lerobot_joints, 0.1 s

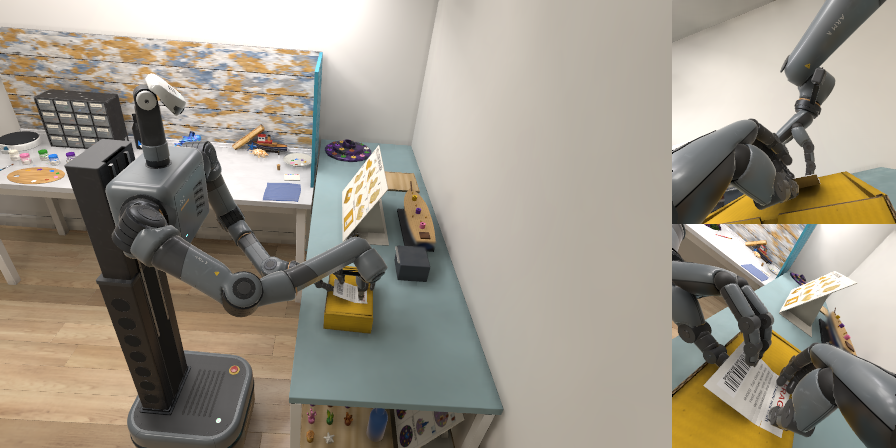R joints 60 29 -48 67 88 -69 -48, 654 -29 947, 1 0 -100, 9 100 0, 29, tips 17 24 124, 26 69 125, 6 69 124, -15 70 121. L joints 10 16 -49 89 -88 -48 127, 572 -26 966, 85 -27 -45, -52 -25 -82, 21, tips 17 -27 124, 25 -64 124, 6 -64 124, -14 -65 121. Torso joints 707. Base. Camera 563 -974 1838, -1 83 -56, 100 6 7
{"right_j1.pos": 60.1, "right_j2.pos": 29.2, "right_j3.pos": -47.9, "right_j4.pos": 67.3, "right_j5.pos": 88.0, "right_j6.pos": -69.1, "right_j7.pos": -48.3, "right_grip.pos": 30, "right_thumb_x.pos": 17.0, "right_thumb_y.pos": 24.0, "right_thumb_z.pos": 123.7, "right_index_x.pos": 25.5, "right_index_y.pos": 69.3, "right_index_z.pos": 124.9, "right_middle_x.pos": 5.6, "right_middle_y.pos": 69.0, "right_middle_z.pos": 124.5, "right_ring_x.pos": -14.6, "right_ring_y.pos": 69.7, "right_ring_z.pos": 121.0, "left_j1.pos": 9.8, "left_j2.pos": 16.5, "left_j3.pos": -49.4, "left_j4.pos": 89.2, "left_j5.pos": -88.5, "left_j6.pos": -48.2, "left_j7.pos": 127.3, "left_grip.pos": 22, "left_thumb_x.pos": 16.7, "left_thumb_y.pos": -27.0, "left_thumb_z.pos": 124.3, "left_index_x.pos": 25.1, "left_index_y.pos": -64.1, "left_index_z.pos": 124.3, "left_middle_x.pos": 5.6, "left_middle_y.pos": -64.4, "left_middle_z.pos": 124.4, "left_ring_x.pos": -14.2, "left_ring_y.pos": -64.7, "left_ring_z.pos": 120.9, "t1.pos": 707.3, "forward.pos": 0.0, "left.pos": 0.0, "turn_left.pos": 0.0}

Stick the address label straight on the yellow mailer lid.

{"right_j1.pos": 59.5, "right_j2.pos": 28.5, "right_j3.pos": -48.1, "right_j4.pos": 65.8, "right_j5.pos": 88.2, "right_j6.pos": -68.5, "right_j7.pos": -49.6, "right_grip.pos": 27, "right_thumb_x.pos": 18.4, "right_thumb_y.pos": 29.0, "right_thumb_z.pos": 122.7, "right_index_x.pos": 25.6, "right_index_y.pos": 70.4, "right_index_z.pos": 124.7, "right_middle_x.pos": 5.6, "right_middle_y.pos": 72.2, "right_middle_z.pos": 126.2, "right_ring_x.pos": -14.3, "right_ring_y.pos": 69.7, "right_ring_z.pos": 120.9, "left_j1.pos": 8.1, "left_j2.pos": 16.9, "left_j3.pos": -50.0, "left_j4.pos": 91.6, "left_j5.pos": -88.6, "left_j6.pos": -48.6, "left_j7.pos": 126.1, "left_grip.pos": 19, "left_thumb_x.pos": 18.7, "left_thumb_y.pos": -29.5, "left_thumb_z.pos": 123.9, "left_index_x.pos": 25.2, "left_index_y.pos": -63.8, "left_index_z.pos": 124.3, "left_middle_x.pos": 5.6, "left_middle_y.pos": -64.3, "left_middle_z.pos": 124.5, "left_ring_x.pos": -13.7, "left_ring_y.pos": -64.1, "left_ring_z.pos": 121.1, "t1.pos": 706.7, "forward.pos": -0.1, "left.pos": 0.0, "turn_left.pos": 0.0}
